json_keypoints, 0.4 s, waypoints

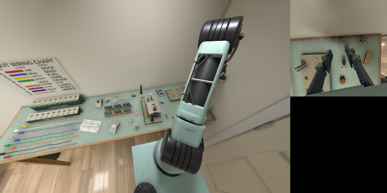R 396 -460 126, 6 -24 -97, -98 -20 -1, 40. Base. Head -11 52. Camera -7 120 740, 60 -12 -79, -20 -98 0
{"arm": {"points": [389.0, -430.9, 241.8, 425.5, -453.6, 125.8, 366.3, -465.7, 125.3]}, "base": [0.0, 0.0, 0.000], "head": [-0.200, 0.907]}

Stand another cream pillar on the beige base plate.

{"arm": {"points": [383.5, -400.8, 237.7, 414.0, -403.3, 117.8, 353.6, -399.5, 117.6]}, "base": [-0.2, -0.1, 0.000]}
